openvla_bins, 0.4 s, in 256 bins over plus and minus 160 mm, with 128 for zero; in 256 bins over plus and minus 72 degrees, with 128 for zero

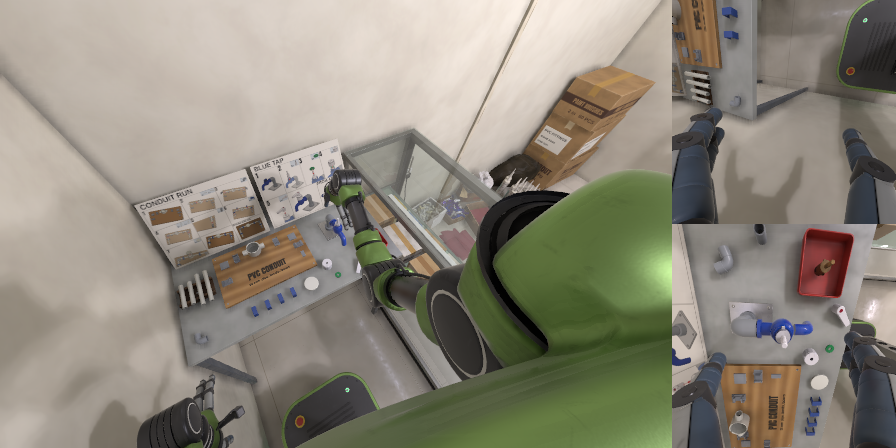R 4 -38 1013, 6 63 78, 60 60 -53, 126, tips 0 -74 145, 12 73 147, -12 73 147. L -295 467 636, -21 23 95, 43 89 -12, 126, tips 0 75 145, 12 -74 147, -12 -74 147. Camera 983, 0 -60 -80

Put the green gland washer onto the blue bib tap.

129 141 119 129 114 110 213 128 140 128 128 117 128 128 117 128 128 128 128 128 128 128 255 128 128 128 128 128 128 128 128 128
